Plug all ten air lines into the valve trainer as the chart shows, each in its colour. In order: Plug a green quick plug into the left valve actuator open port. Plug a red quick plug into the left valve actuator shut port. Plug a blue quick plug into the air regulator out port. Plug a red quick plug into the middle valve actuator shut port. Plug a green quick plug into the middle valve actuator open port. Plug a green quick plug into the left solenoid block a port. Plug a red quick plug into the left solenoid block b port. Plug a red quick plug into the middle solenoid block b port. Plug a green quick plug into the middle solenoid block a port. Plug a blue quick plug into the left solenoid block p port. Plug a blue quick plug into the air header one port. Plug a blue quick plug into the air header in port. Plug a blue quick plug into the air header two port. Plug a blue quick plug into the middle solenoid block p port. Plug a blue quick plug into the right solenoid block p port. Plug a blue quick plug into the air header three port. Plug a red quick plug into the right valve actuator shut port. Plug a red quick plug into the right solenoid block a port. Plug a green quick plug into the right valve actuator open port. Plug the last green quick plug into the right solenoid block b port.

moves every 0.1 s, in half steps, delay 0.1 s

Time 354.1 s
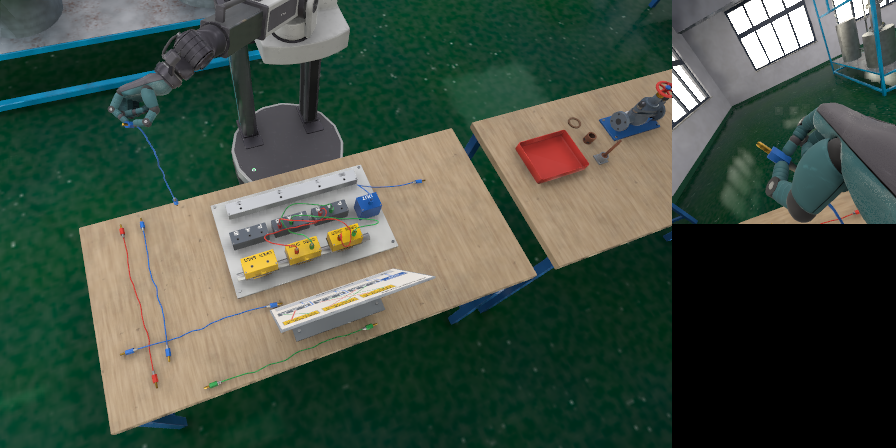C565 R397716404490545411400497510000t519536604i519559604m507533573r492529565l483530558e438707469

hold
hold
hold
hold
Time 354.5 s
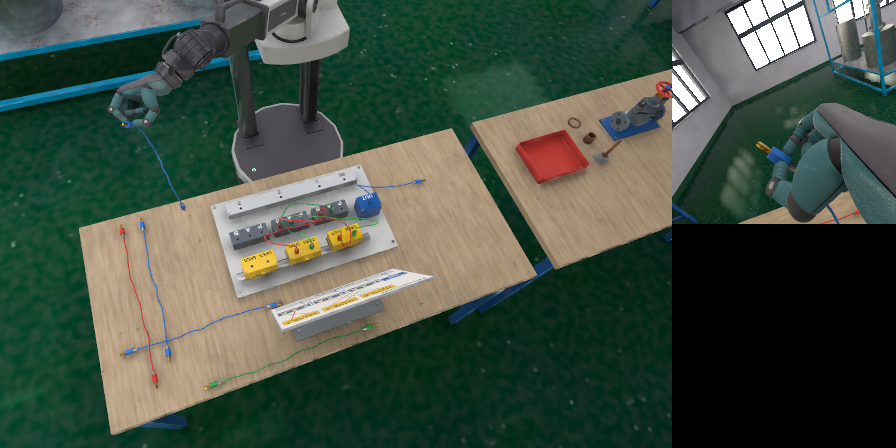C565 R397716404490545411400497510000t519536604i519559604m507533573r492529565l483530558e438707469

hold
hold
hold
hold
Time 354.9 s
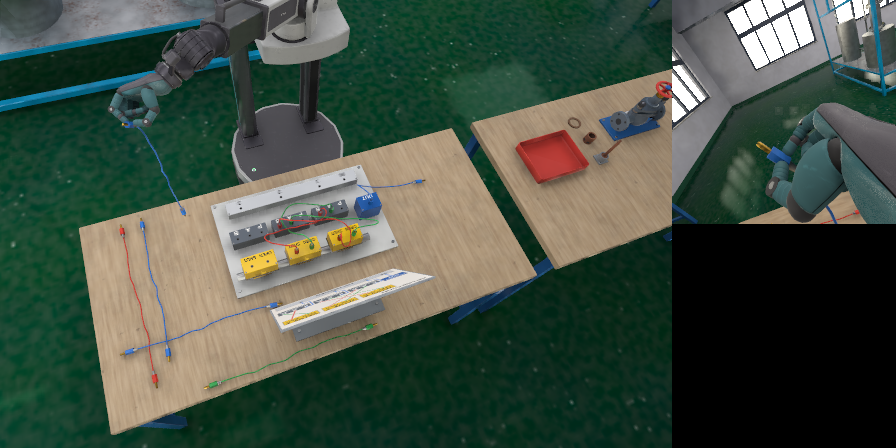C565 R397716404490545411400497510000t519536604i519559604m507533573r492529565l483530558e438707469

hold
hold
hold
hold
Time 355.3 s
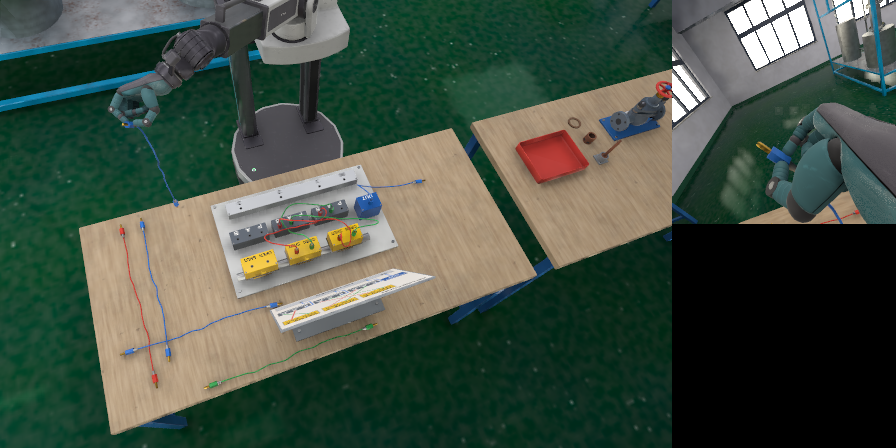C565 R397716404490545411400497510000t519536604i519559604m507533573r492529565l483530558e438707469

hold
hold
hold
hold
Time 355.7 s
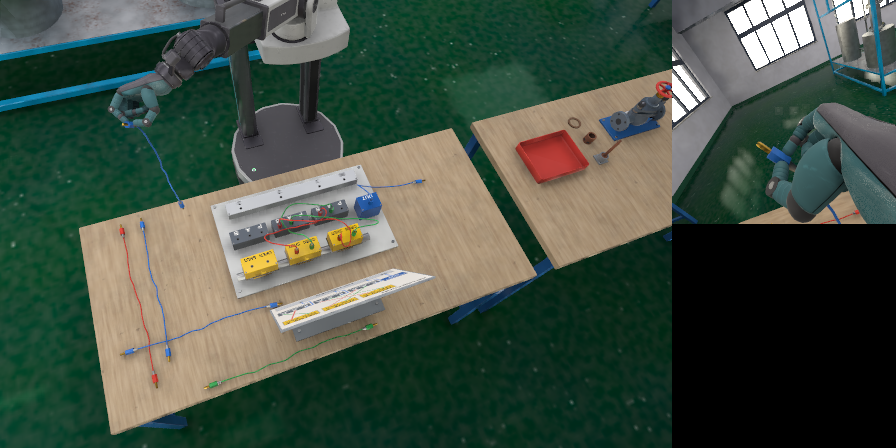C565 R397716404490545411400497510000t519536604i519559604m507533573r492529565l483530558e438707469

hold
hold
hold
hold
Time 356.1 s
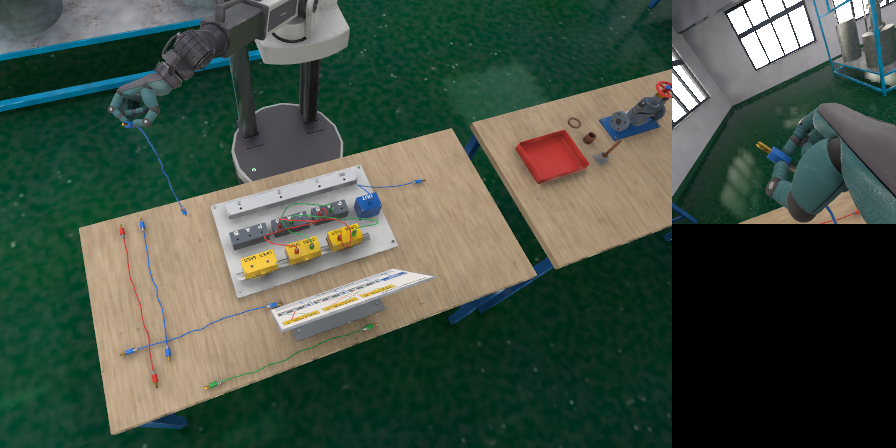C565 R397716404490545411400497510000t519536604i519559604m507533573r492529565l483530558e438707469

hold
hold
hold
hold
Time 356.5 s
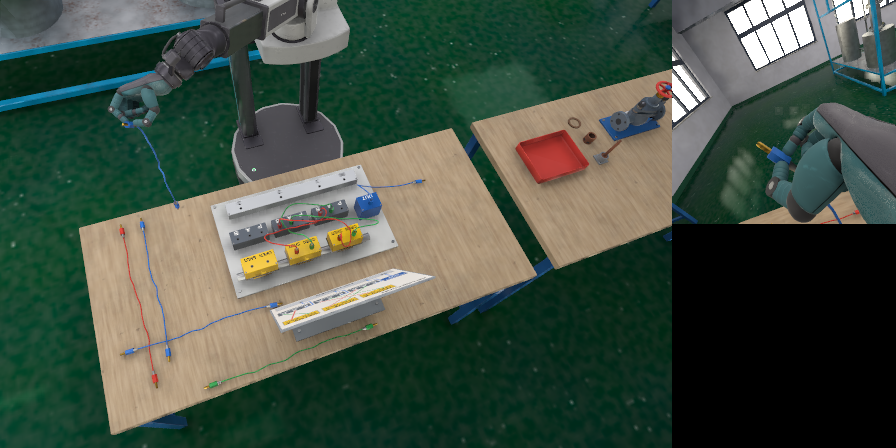C565 R397716404490545411400497510000t519536604i519559604m507533573r492529565l483530558e438707469

hold
hold
hold
hold
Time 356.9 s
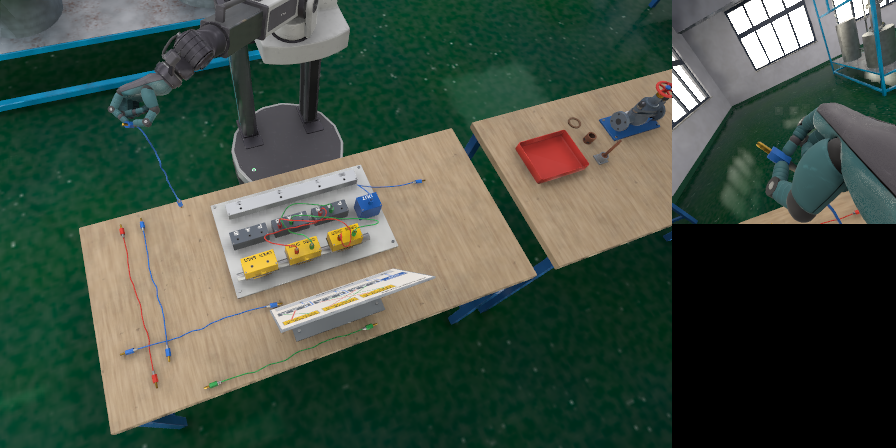C565 R397716404490545411400497510000t519536604i519559604m507533573r492529565l483530558e438707469

hold
hold
hold
hold
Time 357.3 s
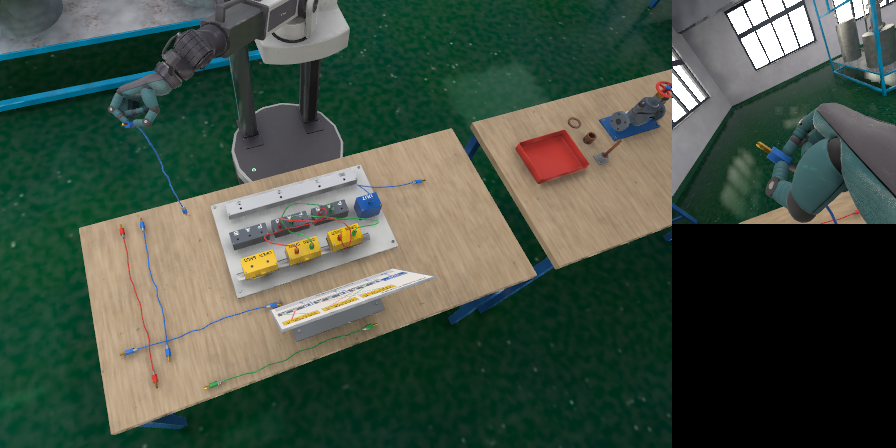C565 R397716404490545411400497510000t519536604i519559604m507533573r492529565l483530558e438707469

hold
hold
hold
hold
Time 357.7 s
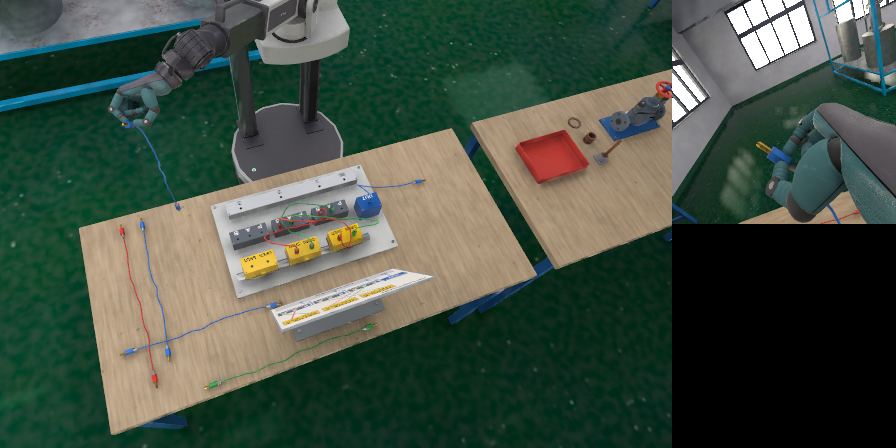C565 R397716404490545411400497510000t519536604i519559604m507533573r492529565l483530558e438707469

hold
hold
hold
hold
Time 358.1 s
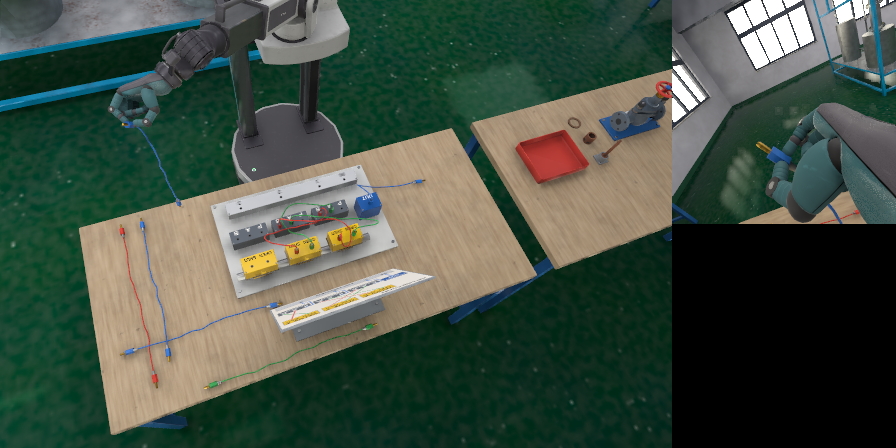C565 R397716404490545411400497510000t519536604i519559604m507533573r492529565l483530558e438707469

hold
hold
hold
hold
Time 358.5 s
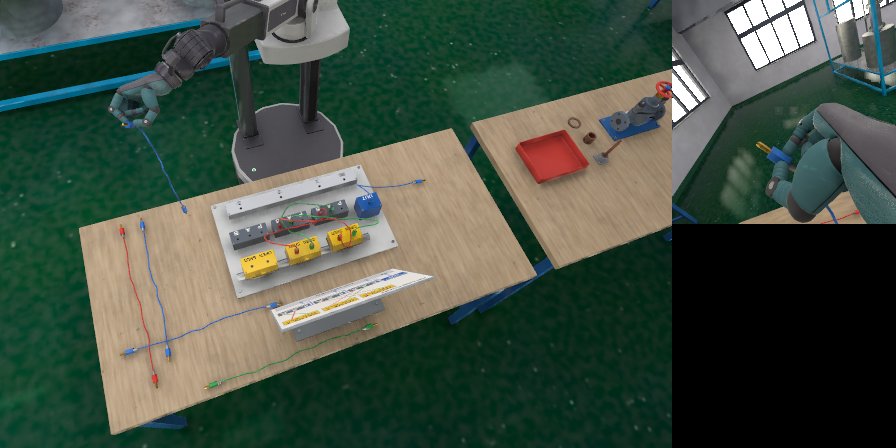C565 R397716404490545411400497510000t519536604i519559604m507533573r492529565l483530558e438707469

hold
hold
hold
hold
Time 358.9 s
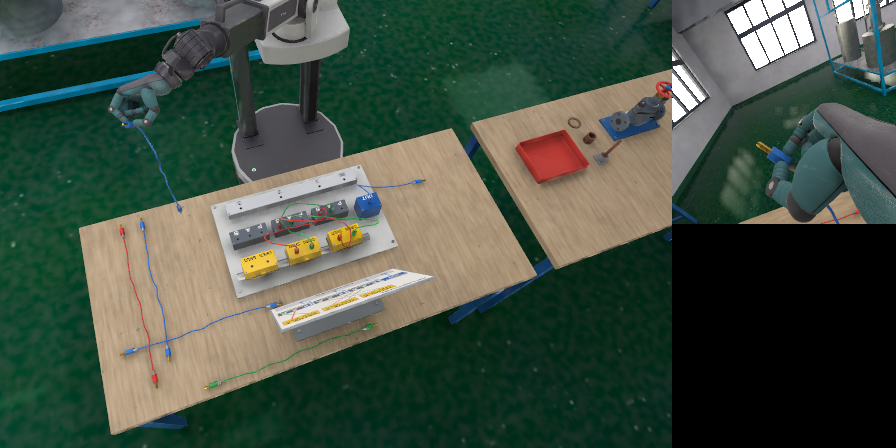C565 R397716404490545411400497510000t519536604i519559604m507533573r492529565l483530558e438707469

hold
hold
hold
hold
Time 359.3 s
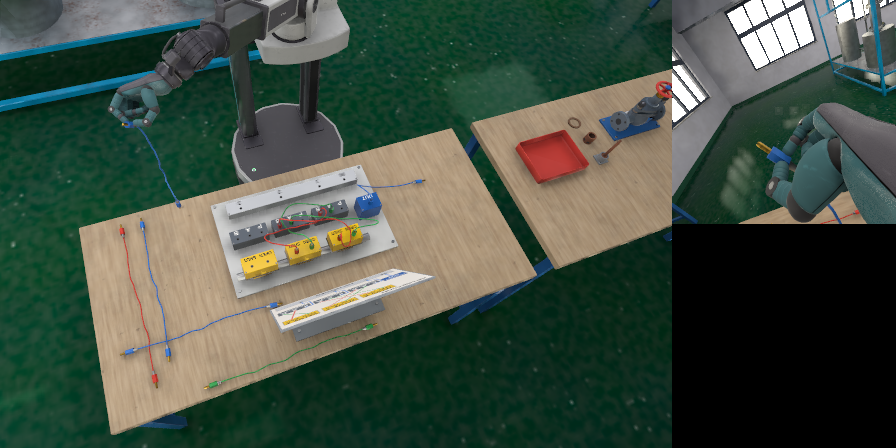C565 R397716404490545411400497510000t519536604i519559604m507533573r492529565l483530558e438707469

hold
hold
hold
hold
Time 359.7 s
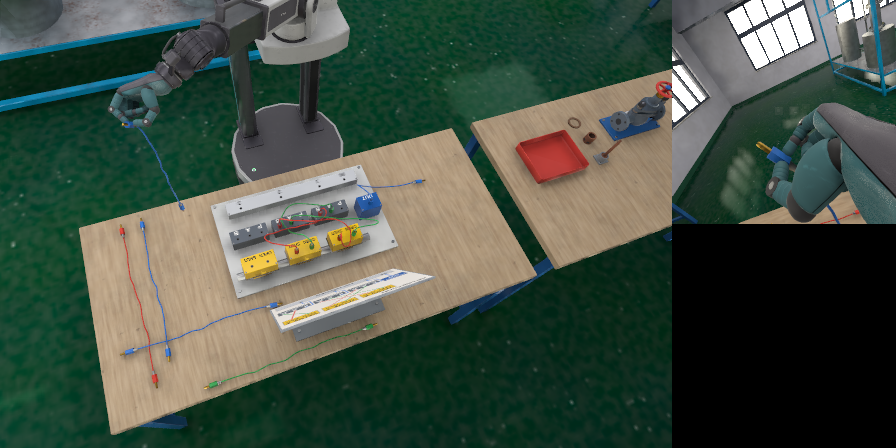C565 R397716404490545411400497510000t519536604i519559604m507533573r492529565l483530558e438707469

R517496505502496499500
R534490511502490499500
R557488522500480500500
R573490531500470500500
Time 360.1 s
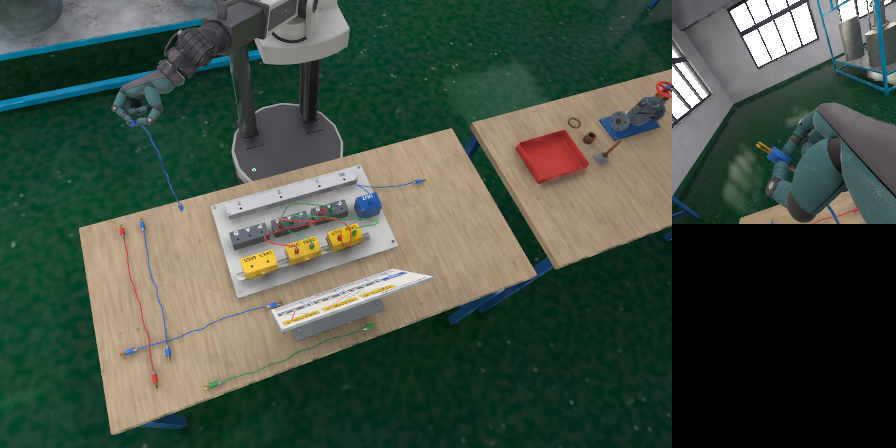C565 R401714406495546411400498505000t519536604i519559604m507533573r492529565l483530558e441706473

R583494540500464500500t499502497
R587496541500460500500t499503496m500500499
R591498540500458500500t500504496i501494497m500500498l501500500
R591500540500458500500t500505496r500500498
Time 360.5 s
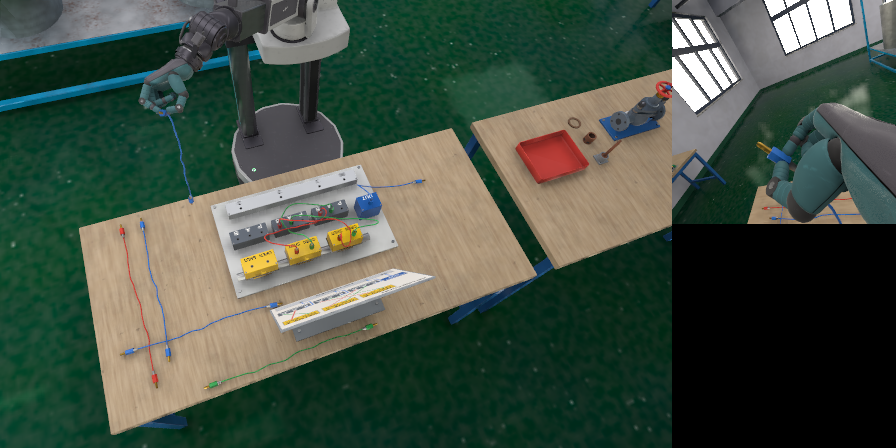C565 R420713414517545413402497479000t519536603i519559604m507533572r492529565l483530558e446706487

R591502540500458500500t500506495i501493496
R593502539500456500500t499507495i501492496m500500499l501501500
R593504539500456500500
R592504537500458500500t500507495
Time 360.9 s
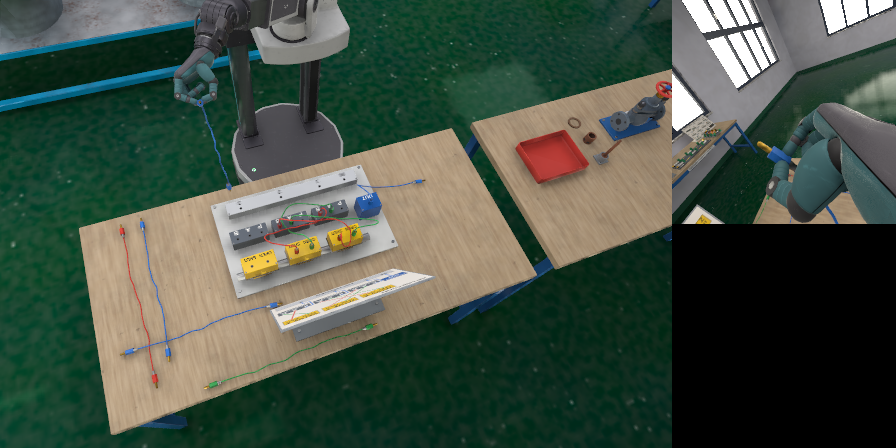C565 R440714423542545421412497452000t519536604i519559604m507533570r492529564l483531557e450708498

R592504537500458500500
R592504537500458500500
R592504537502458499500
R592506537502460499500
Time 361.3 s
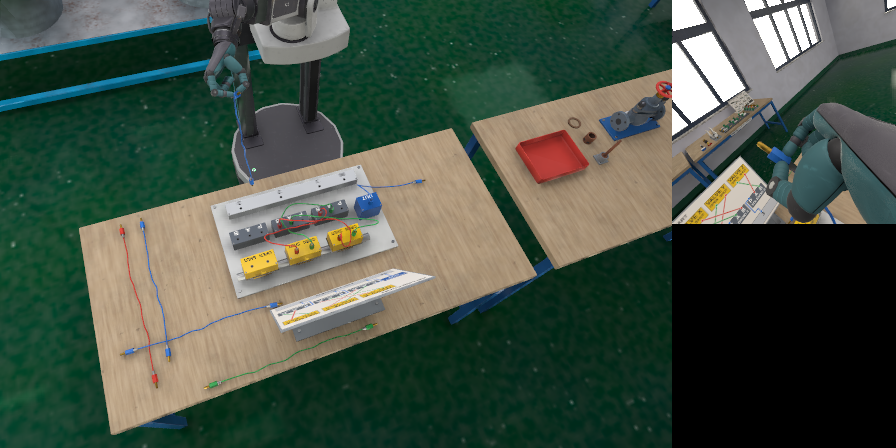C565 R459714431562545436430497429000t519536604i519558604m507533570r492529564l483531557e454709505

R592506537500460500500
R594506536500460500500
R593506534500462500500
R593506534500462500500
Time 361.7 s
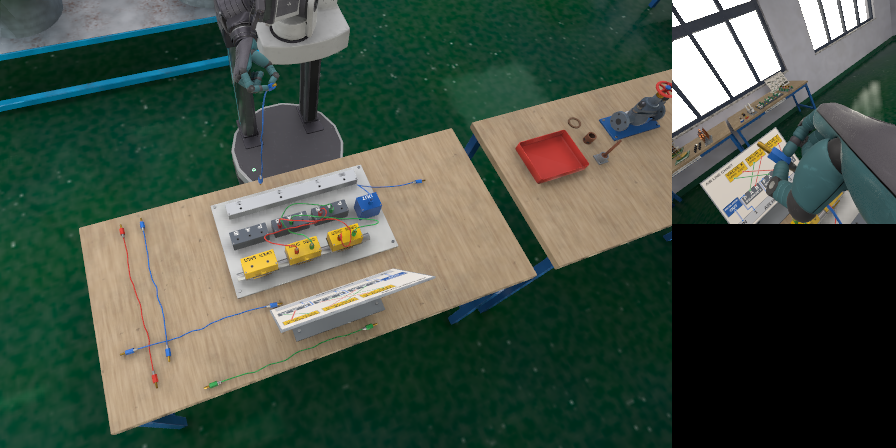C565 R479716440577545455451497413000t519536604i519558604m507533570r492529564l483531557e459711508

R594506536502462499500
R594506536502464499500
R594508536500464500500
R594508536500466500500
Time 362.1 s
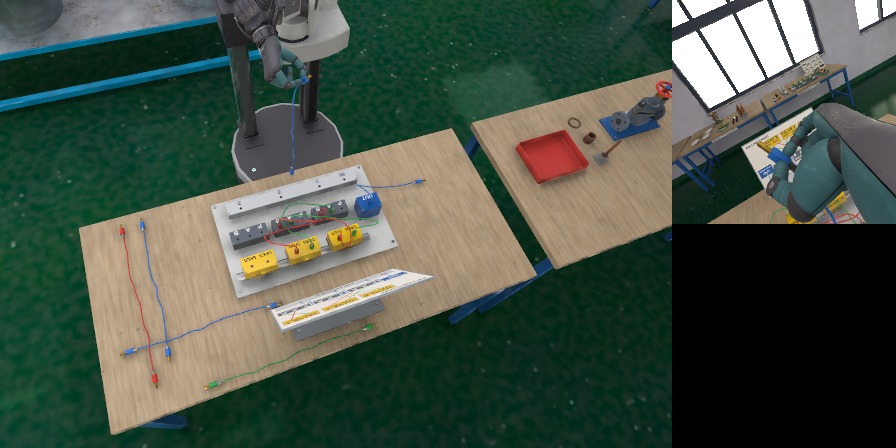C565 R499717449586545476475497403000t519536604i519558604m507533570r492529564l483531557e467712508

R593508534500466500500
R596508536500468500500
R596508536502468499500
R596510536502470499500
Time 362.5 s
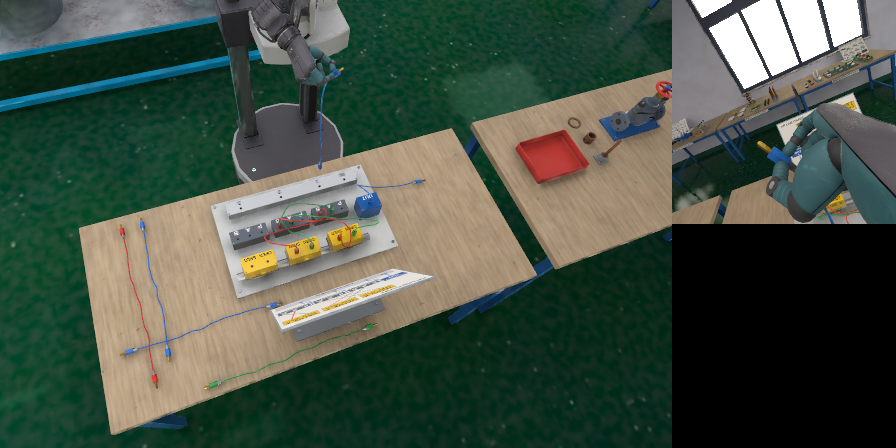C565 R519719457589545496498496400000t519536604i519558604m507533570r492529564l483531557e477713508

R595510534500472500500t500507493i501494497
R596510536500474500500
R594510536500476500500
R594510536500476500500
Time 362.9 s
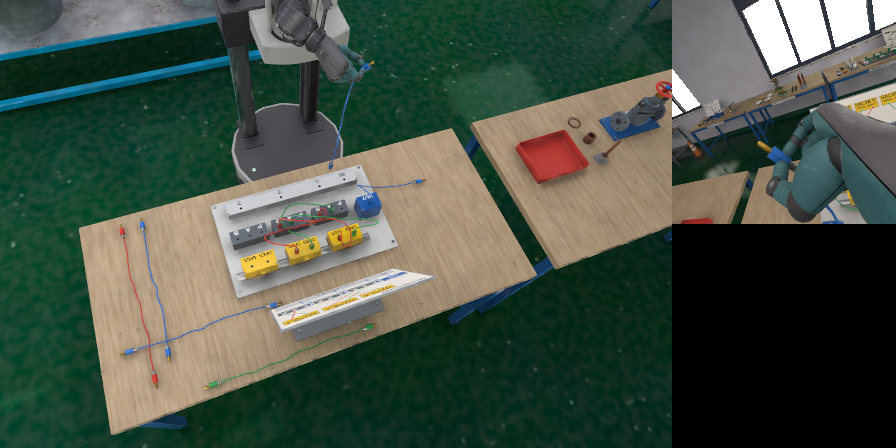C565 R539720466588545513517496402000t519536604i519558604m507533570r492529564l483531557e489715507

R595510538502478499500
R596512538502482499500
R596512538500484500500
R594512536500486500500
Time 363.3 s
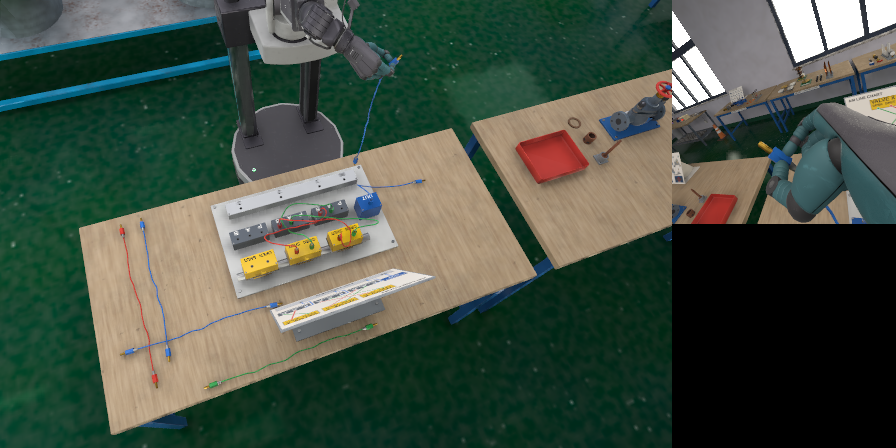C565 R559723475585545526531497405000t519536604i519559604m507533570r492529564l483531557e504717508

R595514538500490500500
R595514538
R593514539502498499500
R593516539
